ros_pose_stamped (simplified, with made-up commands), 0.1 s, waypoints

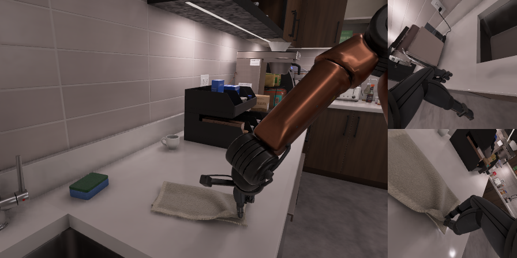R 163 -486 26, -1 0 -100, -53 -85 1, 0, tips 11 30 103, 14 41 105, 5 38 53, -8 36 47. L 537 51 121, 0 0 -100, -100 0 0, 81, tips 13 10 103, 18 -89 104, 3 -89 105, -11 -90 102. Camera 417 -61 372, -28 -92 -28, -96 28 3
right_pose: {position: {x: 0.1632, y: -0.4862, z: 0.0256}, orientation: {x: 0.962, y: -0.273, z: -0.004, w: 0.003}}
right_gripper: {position: 0.0000}
right_thumb: {thumb_x: 0.0112, thumb_y: 0.0302, thumb_z: 0.1032}
right_index: {index_x: 0.0145, index_y: 0.0406, index_z: 0.1048}
right_middle: {middle_x: 0.0053, middle_y: 0.0376, middle_z: 0.0529}
right_ring: {ring_x: -0.0084, ring_y: 0.0364, ring_z: 0.0466}
left_pose: {position: {x: 0.5368, y: 0.0510, z: 0.1207}, orientation: {x: 0.707, y: -0.707, z: 0.000, w: 0.000}}
left_gripper: {position: 0.0806}
left_thumb: {thumb_x: 0.0126, thumb_y: 0.0103, thumb_z: 0.1033}
left_index: {index_x: 0.0178, index_y: -0.0890, index_z: 0.1043}
left_middle: {middle_x: 0.0034, middle_y: -0.0895, middle_z: 0.1053}
left_ring: {ring_x: -0.0106, ring_y: -0.0901, ring_z: 0.1021}

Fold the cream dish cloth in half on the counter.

right_pose: {position: {x: 0.1631, y: -0.4863, z: 0.0256}, orientation: {x: 0.963, y: -0.271, z: -0.010, w: 0.000}}
right_thumb: {thumb_x: 0.0142, thumb_y: 0.0402, thumb_z: 0.0992}
right_index: {index_x: 0.0165, index_y: 0.0346, index_z: 0.0997}
right_middle: {middle_x: 0.0053, middle_y: 0.0366, middle_z: 0.0589}
right_ring: {ring_x: -0.0084, ring_y: 0.0344, ring_z: 0.0516}
left_pose: {position: {x: 0.5373, y: 0.0509, z: 0.1211}, orientation: {x: 0.707, y: -0.707, z: 0.000, w: 0.000}}
